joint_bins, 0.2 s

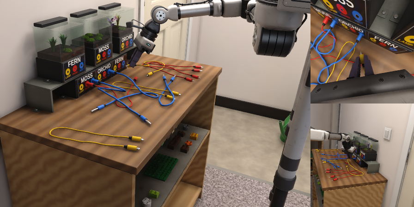R joints 75 95 -96 107 98 -54 -11, 770 -114 69, 37 30 -88, 65 -76 0, 12. Torso joints 603. Camera 165 1032 525, 35 -83 -44, -91 -42 5

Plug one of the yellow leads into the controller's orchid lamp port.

119 140 121 149 89 137 219 1 128
